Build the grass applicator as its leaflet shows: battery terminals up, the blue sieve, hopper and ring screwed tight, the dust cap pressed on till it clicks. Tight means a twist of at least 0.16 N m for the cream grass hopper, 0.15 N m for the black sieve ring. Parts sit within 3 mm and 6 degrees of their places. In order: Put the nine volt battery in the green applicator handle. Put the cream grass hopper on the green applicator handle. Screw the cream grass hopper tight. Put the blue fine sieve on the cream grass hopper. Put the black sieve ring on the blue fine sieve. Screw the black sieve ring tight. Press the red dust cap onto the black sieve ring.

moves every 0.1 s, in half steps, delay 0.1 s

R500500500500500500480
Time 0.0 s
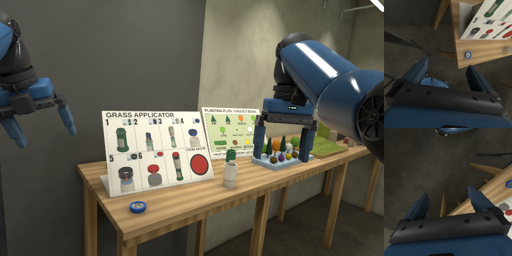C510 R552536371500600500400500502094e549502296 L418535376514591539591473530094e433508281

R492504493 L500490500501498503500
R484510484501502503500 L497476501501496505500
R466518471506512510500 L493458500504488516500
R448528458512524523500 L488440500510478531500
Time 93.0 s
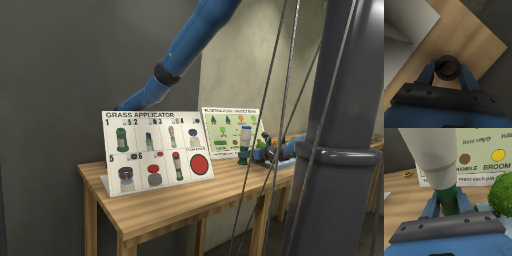C510 R570580531441531574578500562041e632511432 L419590484489597480411499545057e477488455

L507462495500496493500
L525446484499484478500
L544436479498474464500
L569432496498466464500
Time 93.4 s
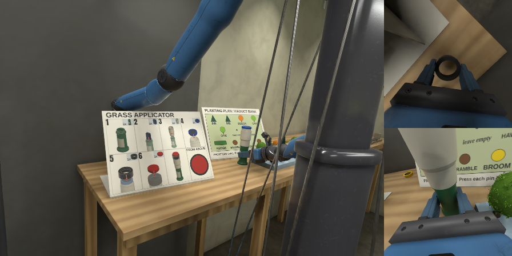C510 R570580531441531574578500562041e632511432 L424579482506598479407513535057e480493449

L589436519495462472500
L595444543494462487500
L591450559492460502500
L588456567491456511500
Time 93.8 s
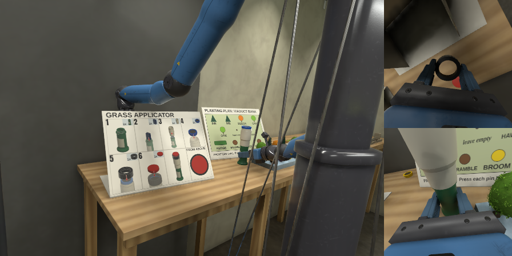C510 R570580531441531575578500562041e632511432 L443566490521596480403523507057e490498448

L585460572494452515500
L585462572498446520500
L587462569501440522500
L589460565505436519500
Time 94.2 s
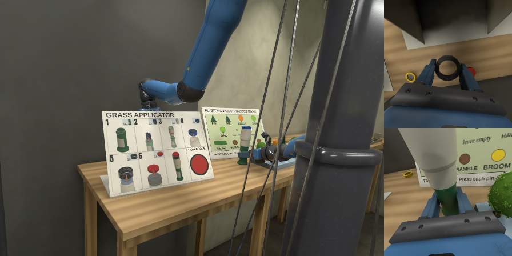C510 R570580531441531574578500562041e632511432 L462558505514598485406508467057e501502449

L590458563510434519500
L592456560512432516500
L595454555515430511500
L597454549515432506500
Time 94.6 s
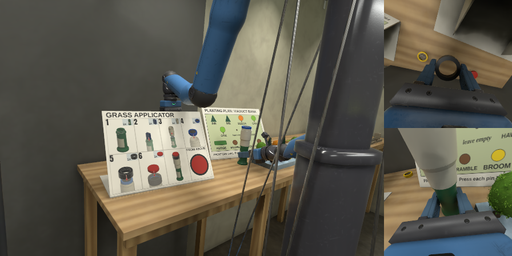C510 R570580531441531574578500562041e632511432 L483548518505600498434502425057e511505447

L600456543517434503500
L604456532517436498500
L608460521516438496500
L610468513514440492500
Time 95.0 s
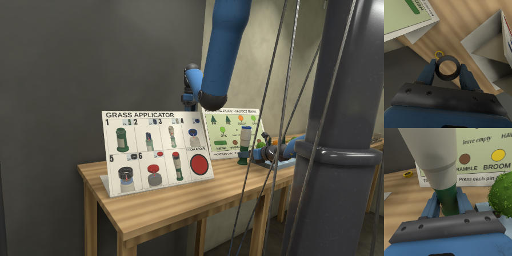C510 R570580531441531574578500562041e632511432 L506538525502599512477513403057e519507444

L613476505509442489500
L615486497503440483500
L618494492499438481500
L619500485496436479500
